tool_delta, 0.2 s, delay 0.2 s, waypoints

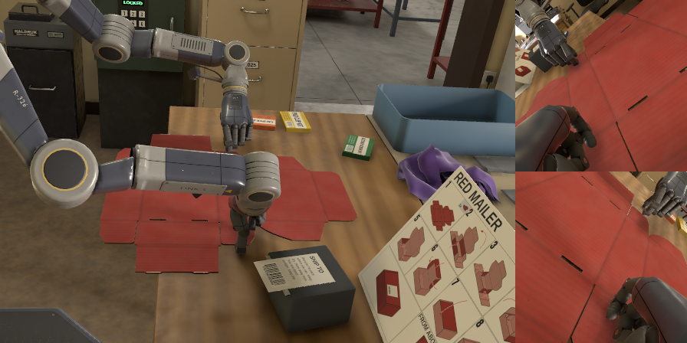R 21 679 932, 1 100 -2, -10 2 100, 29, tips 16 16 107, 17 76 104, 6 44 75, -10 40 66, -22 39 60. L -16 662 1277, 1 99 -11, -10 11 99, 30, tips 16 -16 107, 16 -78 107, 6 -44 74, -10 -40 66, -21 -39 60. Base. Camera 675, 4 49 87, 100 -9 0

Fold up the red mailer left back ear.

R502497509502501500504t500499500i498506507m500500499r500501499l500500498 L503503513500500500500t500501499i500500500m500500501r500500501l500500501 B500500500
